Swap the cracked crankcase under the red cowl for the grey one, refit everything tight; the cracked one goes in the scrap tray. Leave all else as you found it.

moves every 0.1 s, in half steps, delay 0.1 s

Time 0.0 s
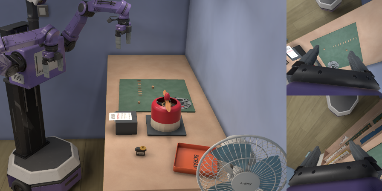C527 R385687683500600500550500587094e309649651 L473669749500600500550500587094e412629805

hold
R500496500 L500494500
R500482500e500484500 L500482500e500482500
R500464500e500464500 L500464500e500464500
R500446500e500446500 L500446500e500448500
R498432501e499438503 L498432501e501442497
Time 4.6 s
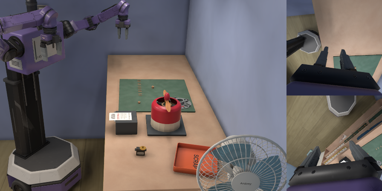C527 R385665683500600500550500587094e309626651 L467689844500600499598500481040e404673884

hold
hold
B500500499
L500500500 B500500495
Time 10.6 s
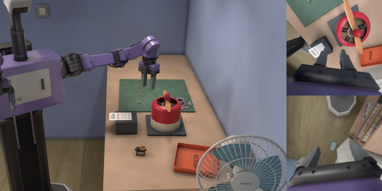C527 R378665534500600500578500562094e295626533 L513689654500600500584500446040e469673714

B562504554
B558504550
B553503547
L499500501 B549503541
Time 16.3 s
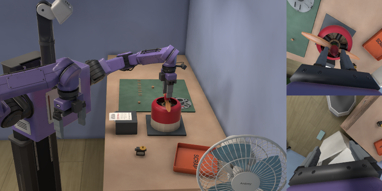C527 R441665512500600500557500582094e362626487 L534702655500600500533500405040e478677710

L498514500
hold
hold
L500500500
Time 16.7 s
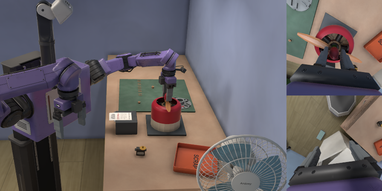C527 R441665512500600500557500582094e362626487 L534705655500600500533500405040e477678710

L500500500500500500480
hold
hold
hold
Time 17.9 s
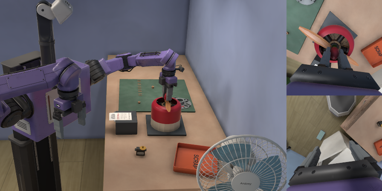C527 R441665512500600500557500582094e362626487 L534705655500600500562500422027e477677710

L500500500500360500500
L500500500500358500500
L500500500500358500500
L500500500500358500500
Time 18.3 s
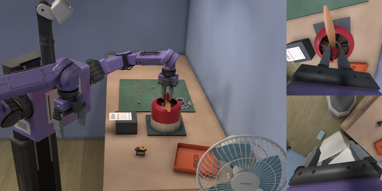C527 R441665512500600500557500582094e362626487 L534705655500600500599500488027e477674711

L500500500500358500500
L500500500500360500500
L500500500500360500500
L500500500500360500500
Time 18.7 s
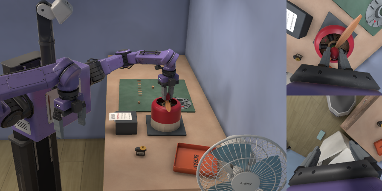C527 R441665512500600500557500582094e362626487 L534705655500600500580500560027e476672711

L500500500500358500500
L500500500500358500500
L500500500500358500500
L500500500500360500500
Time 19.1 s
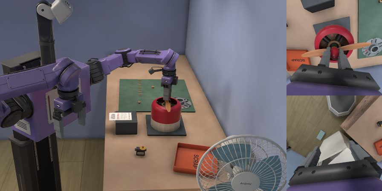C527 R441665512500600500557500582094e362626487 L534705655500600500514500599027e476671711

L500500500500360500500
L500500500500358500500
L500500500500358500500
L500500500500366500500
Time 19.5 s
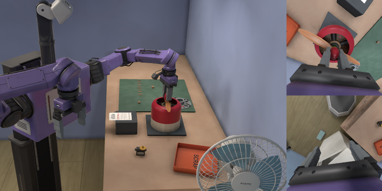C527 R441665512500600500557500582094e362626487 L534705655500600500441500581027e476669712

L500500500500402500500
L500500500500444500500
hold
hold
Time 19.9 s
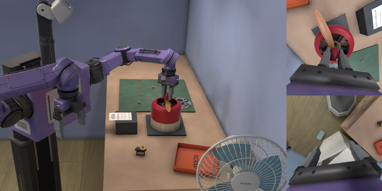C527 R441665512500600500557500582094e362626487 L534705655500600500413500549027e475669712

hold
hold
L500500500500500500511
hold
hold
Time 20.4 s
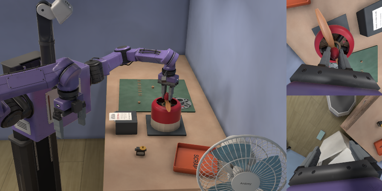C527 R441665512500600500557500582094e362626487 L534705655500600500413500549038e475669712

hold
L500500500500522500500
L500498500500564500500
L500500500500604500500
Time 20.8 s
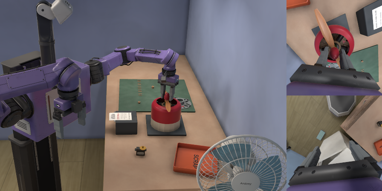C527 R441665512500600500557500582094e362626487 L534705655500600500418500557038e475669712

L500500500500628500500
L498500498500638500500
L498500498500640500500
L500500500500640500500
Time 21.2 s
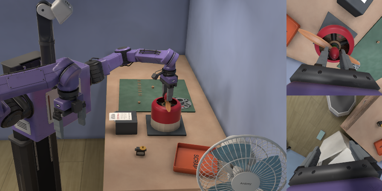C527 R441665512500600500557500582094e362626487 L534705655500600500476500597038e476670711

L500500500500640500500
L500500500500640500500
L500500500500642500500
L500498500500642500500
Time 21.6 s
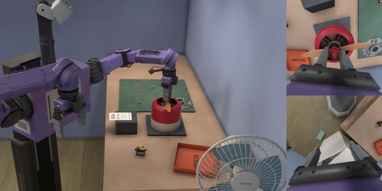C527 R441665512500600500557500582094e362626487 L534705655500600500551500586038e476671711

L500500500500642500500
L500500500500640500500
L500500500500640500500
L500500500500640500500
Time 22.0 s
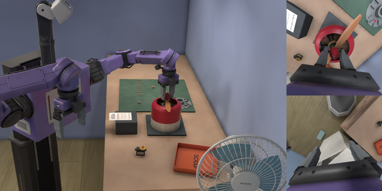C527 R441665512500600500557500582094e362626487 L534705655500600500597500526038e476673711

L500500500500640500500
L500500500500642500500e503520496
L500500500500642500500
L500500500498642500500
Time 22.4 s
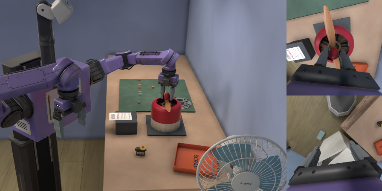C527 R441665512500600500557500582094e362626487 L534705655500600500587500451038e477675710

L500500500498640500500
L500500500500640500500
L500498500500640500500
L500498500500642500500
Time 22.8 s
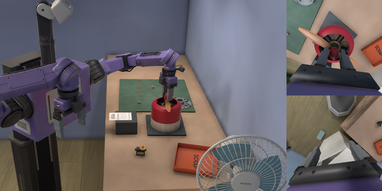C527 R441665512500600500557500582094e362626487 L534705655500600500528500404038e477678710

L500500500500642500500
L500500500498640500500
L500500500498640500500
L500500500500640500500
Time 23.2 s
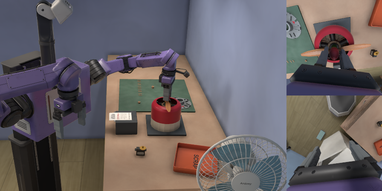C527 R441665512500600500557500582094e362626487 L534705655500600500453500412038e478680709

L498500500500640500500e503506496
L498500500500618500500
L500500500500578500500
hold
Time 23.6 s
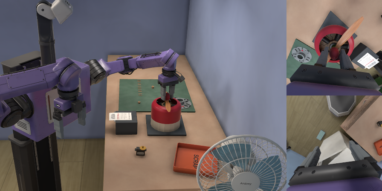C527 R441665512500600500557500582094e362626487 L534705655500600500408500460038e478681709

L500500500
L500500500500502500485
hold
hold
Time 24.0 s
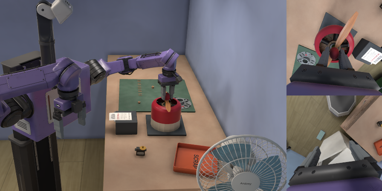C527 R441665512500600500557500582094e362626487 L534705655500600500406500466028e478681708

hold
L500500500500476500500
L500498500500436500495
L500498500500396500500
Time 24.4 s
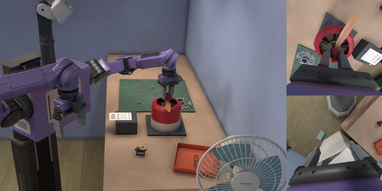C527 R441665512500600500557500582094e362626487 L534705655500600500410500455028e478681709

L500498500500372500500
L500498500500364500500
L500498500500360500500
L500498500500360500500
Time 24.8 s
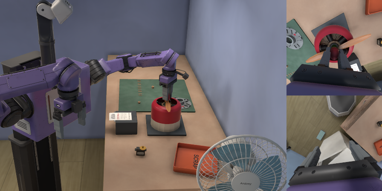C527 R441665512500600500557500582094e362626487 L534705655500600500462500408028e477678710

L500500500500358500500
L500500500500360500500
L500500500500358500500
L500498500500360500500
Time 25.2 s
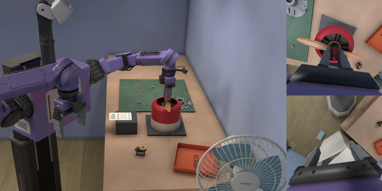C527 R441665512500600500557500582094e362626487 L534705655500600500537500407028e477675710

L500498500500358500500
L500498500500360500500
L500500500500358500500
L500500500500360500500
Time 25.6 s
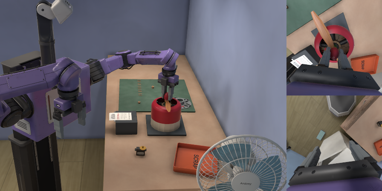C527 R441665512500600500557500582094e362626487 L534705655500600500592500460028e476674711

L500500500500358500500
L500498498500358500500
L500498498500358500500
L500498498500360500500
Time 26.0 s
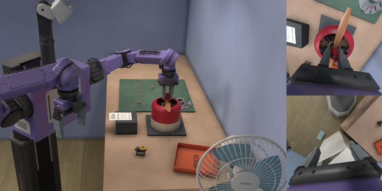C527 R441665512500600500557500582094e362626487 L534705655500600500593500536028e476672711

L500500498500360500500
L500500500500360500500
L500498500500358500500
L500500500500358500500
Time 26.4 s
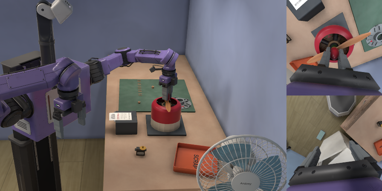C527 R441665512500600500557500582094e362626487 L534704655500600500542500591028e476670711

L500500500500358500500
L500500500500360500500
L500500500500360500500
L500500500500360500500
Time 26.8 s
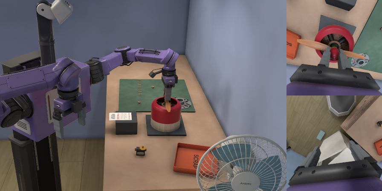C527 R441665512500600500557500582094e362626487 L534704655500600500467500594028e475669712

L500498500500358500500
L500498500500382500500
L500500500500422500500
hold
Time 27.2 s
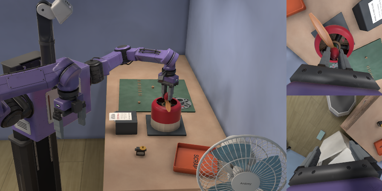C527 R441665512500600500557500582094e362626487 L534704655500600500415500553028e475667712

hold
hold
hold
L500500500500500500511
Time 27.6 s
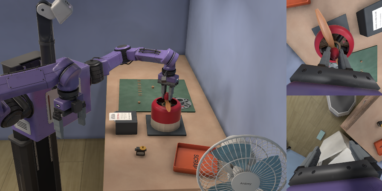C527 R441665512500600500557500582094e362626487 L534704655500600500412500548028e475667712

hold
hold
hold
L500498500500508500500
L500498500500544500500
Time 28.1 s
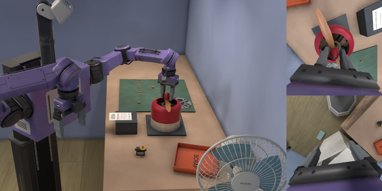C527 R441665512500600500557500582094e362626487 L534704655500600500413500549039e475667712

L500500500500584500500
L500500500500618500500
L500500500500634500500
L500500500500640500500
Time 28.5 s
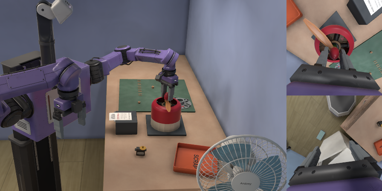C527 R441665512500600500557500582094e362626487 L534704655500600500450500586039e475668712

L500500500500640500500
L500500500500640500500
L500500500500640500500
L500500500500642500500
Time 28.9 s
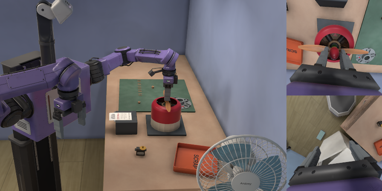C527 R441665512500600500557500582094e362626487 L534704655500600500524500597039e476670712

L500500500500642500500
L500500500500642500500
L500500500500640500500
L500498500500640500500
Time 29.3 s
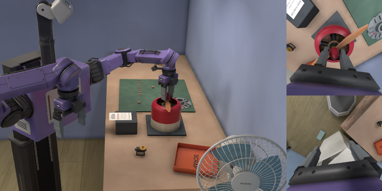C527 R441665512500600500557500582094e362626487 L534704655500600500585500552039e476671711

L500500500500640500500
L500500500500640500500
L500500500500642500500
L500500500500642500500
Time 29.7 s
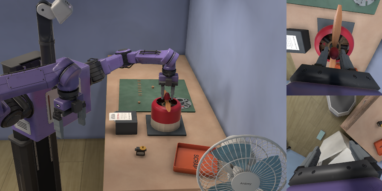C527 R441665512500600500557500582094e362626487 L534704655500600500598500478039e476673711

L498500500500642500500
L498500500500640500500
L500500500500640500500
L500500500500640500500
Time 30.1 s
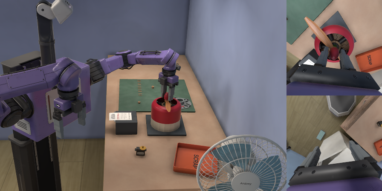C527 R441665512500600500557500582094e362626487 L534704655499600500554500416039e477674710

L500498500498640500500
L500498500498642500500e500522498
L500500500498642500500
L500500500500642498500
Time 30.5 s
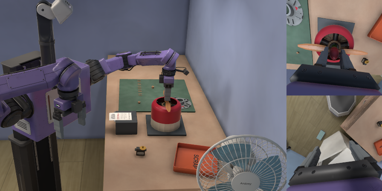C527 R441665512500600500557500582094e362626487 L534704655500600500480500402039e477677710

L500500500500640500500
L500500500500640500500
L500500500500634500500
L500500500500598500500
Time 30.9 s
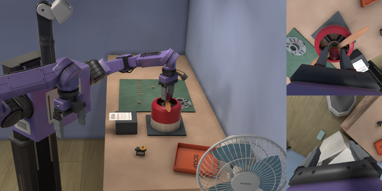C527 R441665512500600500557500582094e362626487 L534704655500600500417500444039e478679709

L500500500500556500500
hold
L500500500500506500485
hold
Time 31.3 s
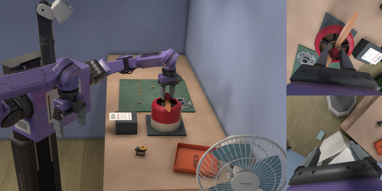C527 R441665512500600500557500582094e362626487 L534704655500600500406500465028e478680709

hold
hold
L500500500500492500495
L500500500500456500500
L500500500500414500500
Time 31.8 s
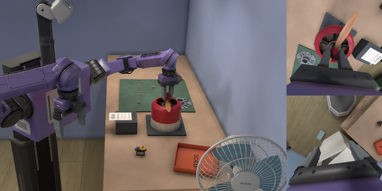C527 R441665512500600500557500582094e362626487 L534704655500600500408500460028e478680709

L500500500500382500500
L500500500500366500500
L500500500500362500500
L500500500500360500500
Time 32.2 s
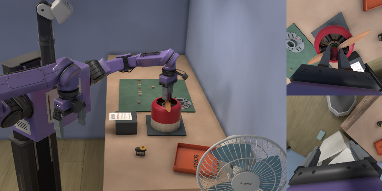C527 R441665512500600500557500582094e362626487 L534704655500600500453500412028e477677710

L500500500500360500500
L500500500500360500500
L500500500500360500500
L500500500500358500500
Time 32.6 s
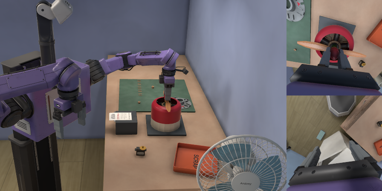C527 R441665512500600500557500582094e362626487 L534704655500600500528500404028e477675710

L500500500500358500500
L500498500500358500500
L500500500500360500500
L500500500500360500500
